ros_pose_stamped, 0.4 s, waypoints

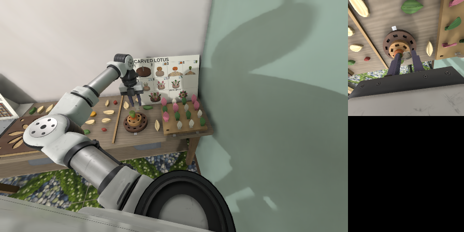R 688 300 935, -12 -4 -99, 31 -95 0, 29. Base. Camera 247 13 1389, 64 10 -76, 16 -99 0
pose: {position: {x: 0.6882, y: 0.3004, z: 0.9352}, orientation: {x: 0.986, y: 0.155, z: -0.064, w: 0.012}}
gripper: {position: 0.0293}
base: {forward: 0.0000, left: 0.0000, turn_left: 0.000}

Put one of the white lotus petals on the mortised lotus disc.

pose: {position: {x: 0.6921, y: 0.3342, z: 0.9144}, orientation: {x: 0.985, y: 0.155, z: -0.071, w: 0.010}}
gripper: {position: 0.0280}
base: {forward: 0.0001, left: 0.0003, turn_left: 0.000}
